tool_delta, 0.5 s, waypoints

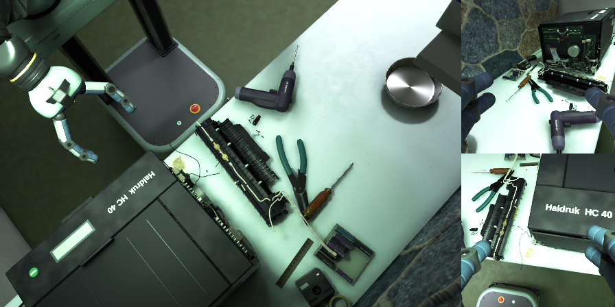R -288 617 262, 49 81 -31, -59 5 -81, 98, tips 0 -58 146, 12 57 147, -12 57 147. L 113 681 641, -19 17 -97, -95 22 22, 93, tips 0 58 146, 12 -53 147, -12 -53 147. Camera 1765, -9 94 32, 100 9 0

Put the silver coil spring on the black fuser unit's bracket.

R464382564501472517476t500520500i500482500m500482500 L485527559483480542464t500485497i500524483m500524483
